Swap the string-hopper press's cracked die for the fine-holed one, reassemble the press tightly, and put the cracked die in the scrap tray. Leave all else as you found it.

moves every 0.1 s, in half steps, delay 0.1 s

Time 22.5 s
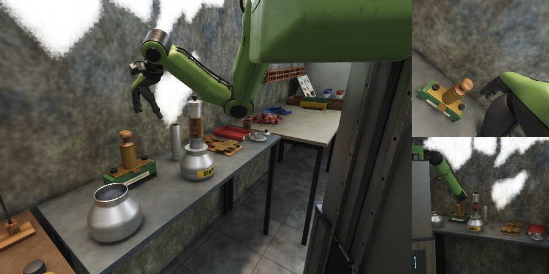C520 R456538425512598517425498566096t515488623i524605624m507607625r490541566e529529421

hold
R500500500i500499500m500499500
R487502506t500509501i500491501m500490500
R472506516t500511501i500488501m500488500
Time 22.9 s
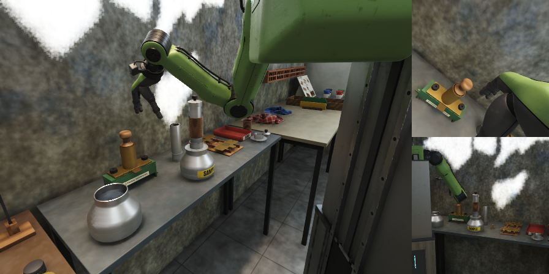C520 R456538425512598517425498566096t515488623i524603625m507606625r490541566e529529421

R446512531t499513501i500490500m500488500
R423516543500498500500t499512500i500491499m500488500
R403520557t500506501i500499500m500497500
R398522563500496500500t501523499i499489500m499488499r500500498
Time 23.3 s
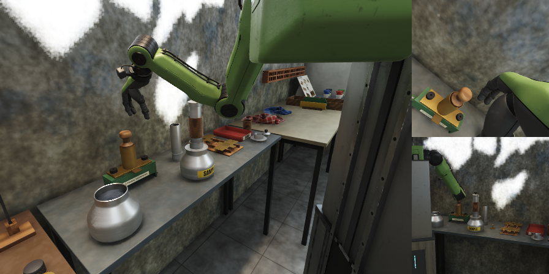C520 R444541432512598517424498565070t515504625i524589625m507589625r490541566e522529420

R409526558500496500500t500501500i500499500m500499500r500499500
R430528546500496500500t501519498i499489500m500490499r500500499
R456528531500496500500t500492500i501501500m500501501r500500501
R476526518
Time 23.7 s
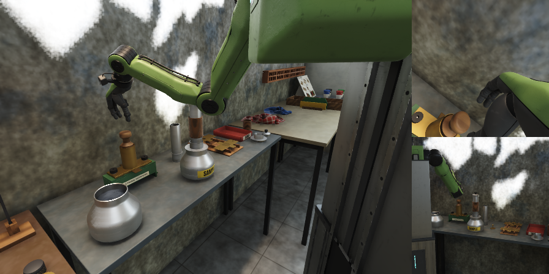C520 R426546443513598516423500563049t515519625i523582626m506582625r490540565e509525418

R490516507
R498506501
hold
R500500500500500500500
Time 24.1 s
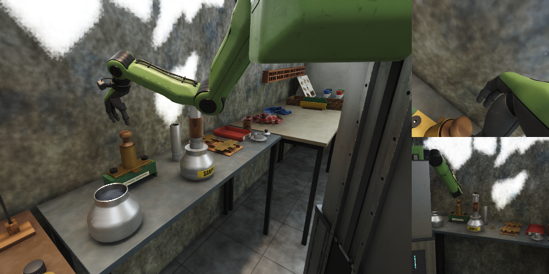C520 R424549445512598516422499563062t515508625i524585626m506585626r490540566e508525418

hold
R500502500
R504514499
R508528497
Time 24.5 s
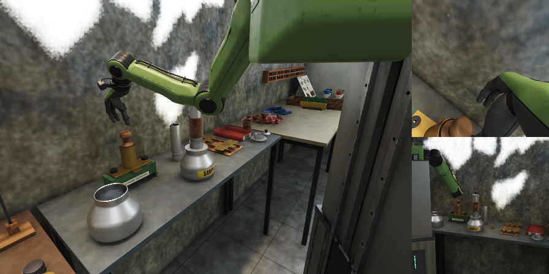C520 R424550445512598516422499563062t515508625i524585626m506585626r490540566e508525418

R508540497498500501500
R509546499498500501500
R504542499498498501500
R502532499
